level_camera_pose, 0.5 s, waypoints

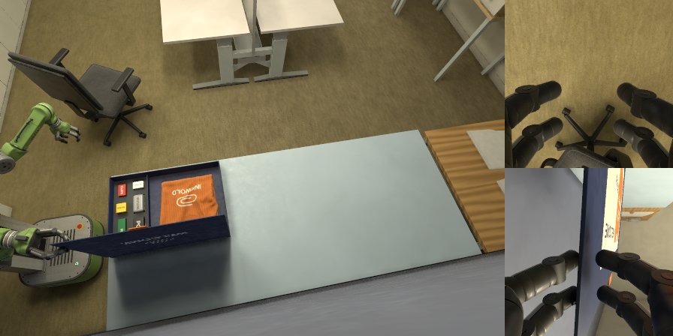R -658 1037 166, 97 25 -8, 6 7 100, 12, tips 19 -14 147, 18 14 146, -18 15 147, -18 -15 147. L -1016 1393 828, 0 100 0, -98 0 -19, 47, tips 18 32 147, 18 -32 147, -18 -32 146, -18 31 146. Base. Camera 1459, 2 91 42, 100 -2 0
R335759291597525492506507600012t500500500i500500500m500500500r500500500 L246848457500600500402500481047t500500500i500500500m500500500r500500500 B500500500

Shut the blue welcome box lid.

R331763316599515499496531595012m500500499r500500499 Lt500499500i500499499
